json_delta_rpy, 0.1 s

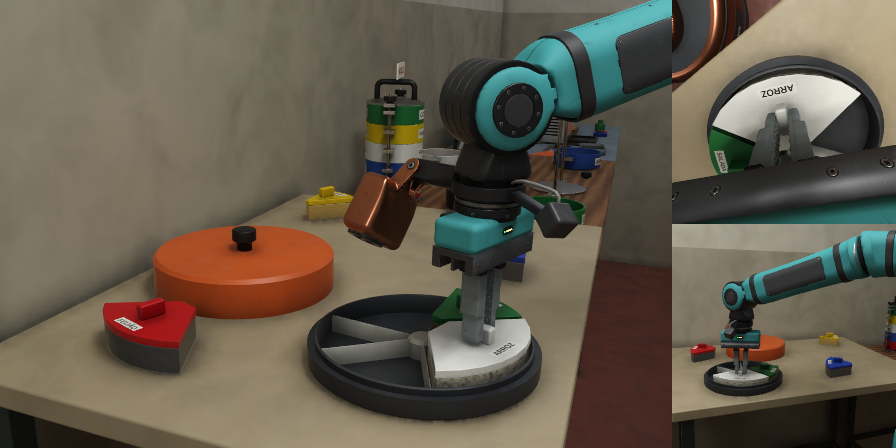R 415 347 62, 0 0 -100, 24 97 0, 12. Camera 222 979 354, 48 -83 -28, -87 -50 1

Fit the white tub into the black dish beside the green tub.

{"arm": {"position": {"x": -0.3, "y": -0.1, "z": -0.7}, "rotation": {"roll": -0.1, "pitch": -0.1, "yaw": 0.0}, "grip": 0.32}}
